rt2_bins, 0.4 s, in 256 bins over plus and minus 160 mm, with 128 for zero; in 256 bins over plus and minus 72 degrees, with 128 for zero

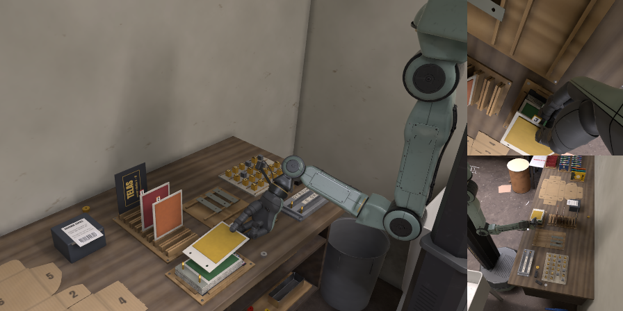R 378 330 94, -6 99 -16, 3 -16 -99, 0, tips 19 47 148, 31 65 150, 8 66 149, -13 52 67. Base. Camera -426 928 899, 71 -52 -48, -57 -82 3

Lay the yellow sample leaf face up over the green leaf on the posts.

0 125 144 125 127 130 129 255 128 128 128 128 128 128 128 128 128 128 128 128 128 128 128
